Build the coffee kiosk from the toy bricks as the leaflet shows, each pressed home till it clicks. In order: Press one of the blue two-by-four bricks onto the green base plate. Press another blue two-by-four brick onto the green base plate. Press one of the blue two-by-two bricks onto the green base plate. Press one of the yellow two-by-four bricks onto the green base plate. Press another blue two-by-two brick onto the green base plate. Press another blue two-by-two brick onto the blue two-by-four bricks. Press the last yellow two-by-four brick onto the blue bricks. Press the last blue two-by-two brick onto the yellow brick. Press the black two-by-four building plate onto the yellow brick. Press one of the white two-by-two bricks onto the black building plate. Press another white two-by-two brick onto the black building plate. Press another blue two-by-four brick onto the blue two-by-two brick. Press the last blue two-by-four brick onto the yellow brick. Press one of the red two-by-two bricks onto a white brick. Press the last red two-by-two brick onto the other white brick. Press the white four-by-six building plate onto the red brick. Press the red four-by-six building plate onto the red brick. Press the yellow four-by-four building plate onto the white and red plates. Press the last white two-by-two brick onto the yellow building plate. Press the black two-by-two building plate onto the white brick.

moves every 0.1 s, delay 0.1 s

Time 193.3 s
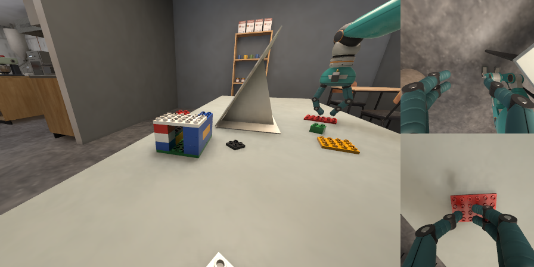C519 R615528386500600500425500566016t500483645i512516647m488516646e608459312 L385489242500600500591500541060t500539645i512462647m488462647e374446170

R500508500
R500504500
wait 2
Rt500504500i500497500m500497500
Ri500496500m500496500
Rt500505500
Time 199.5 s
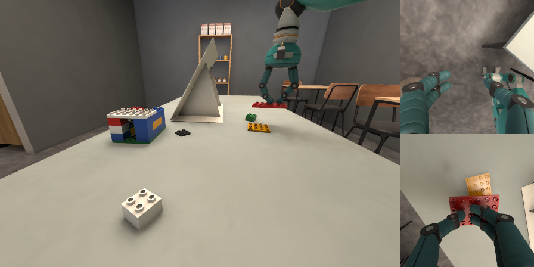C519 R554514367501600501410500544007t500488645i512513647m488513647e606454313 L385489242500600500591500541060t500539645i512462647m488462647e374446170

R441496481499493500500
R440495481500492500500
R439495482500492501500
R440495482500493501500
R440496483500493500500e453506520
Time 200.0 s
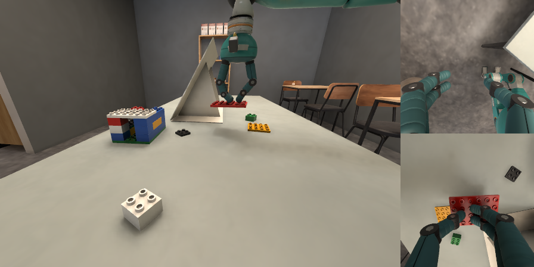C519 R520511357500600500405500531007t500488645i512513647m488513647e588461326 L385489242500600500591500541060t500539645i512462647m488462647e374446170

R439496486500493500500
R438495492500493501500
R439495503500492501500
R440495512500492500500
R444496515500493500500t500520489i500484493m500484493
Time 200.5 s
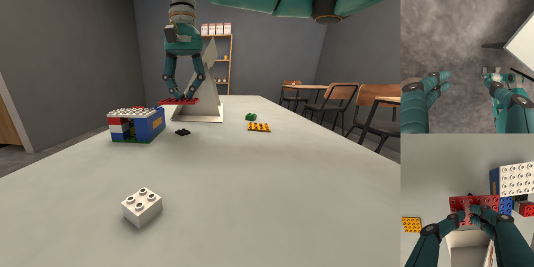C519 R486508352500600500402500518007t500488645i512513647m488513647e558463335 L385488242500600500591500541060t500539645i512462647m488462647e374446170

R450498515501494501500t500522488i500482492m500482492
R465503512t500525486i500480491m500480491
R478506507t500526485i500479490m500479490
R490505504t500524486i500480491m500481491
Rt500519490i500485493m500485493
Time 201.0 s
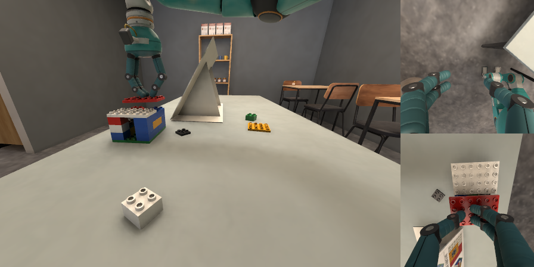C519 R463509358500600499400500510007t500489645i512513647m488513647e532463333 L385488242500600500591500541060t500539645i512462647m488462647e374446170

hold
hold
R502502501501499502500e506498502
R503504501501499504500
R503504501
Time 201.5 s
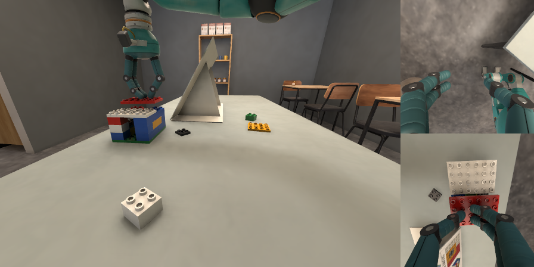C519 R462509358499600501400498509007t500488645i512513647m488513647e533463333 L385488242500600500591500541060t500539645i512462647m488462647e374446170

R501505500
R500506499
R500507498
R500506499
R500505500
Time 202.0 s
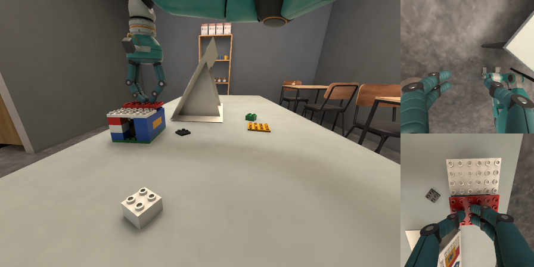C519 R463512358496600501400496509007t500488645i512513647m488513647e536465334 L385488242500600500591500541060t500539645i512462647m488462647e374446170

R500506500
R500508500499500500500
R500511500498500500500t500520489i500484493m500484493
R500514500t500522488i500482492m500482492
R500517500498500500500t500525486i500480491m500480491
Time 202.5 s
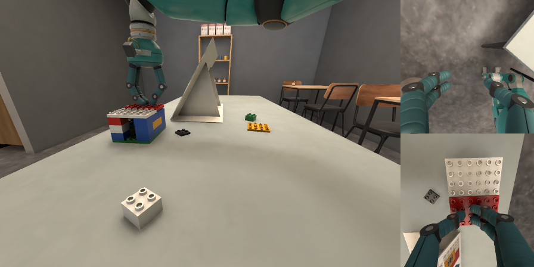C519 R463514358495600500400495509007t500488645i512513647m488513646e536466334 L385488242500600500591500541060t500539645i512462647m488462647e374446170

R500521501497500499500t500526485i500479490m500479490
R500524501497500499500
R501525501m500480491
hold
R501524500
